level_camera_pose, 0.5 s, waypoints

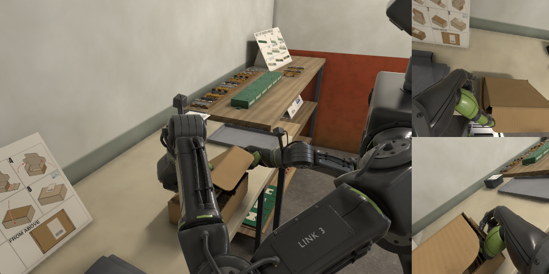R 79 541 872, -87 47 -15, -17 -1 99, 0, tips 19 34 108, 20 49 106, 7 45 63, -10 43 56, -22 41 51. L -50 433 659, 44 73 52, 89 -44 -14, 72, tips 15 12 123, 15 -106 124, 7 -44 74, -10 -41 66, -21 -39 59. Base. Camera 638, -1 44 90, 100 2 0
R520635468413547485483499599000t500500500i500500500m500500500r500500500l500500500 L487608415544573552589456486072t500500500i500500500m500500500r500500500l500500500 B500500500

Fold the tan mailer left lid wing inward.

R520636468413547485482499598000t499518485i500493500m500500501 L483614435575565510565429474072
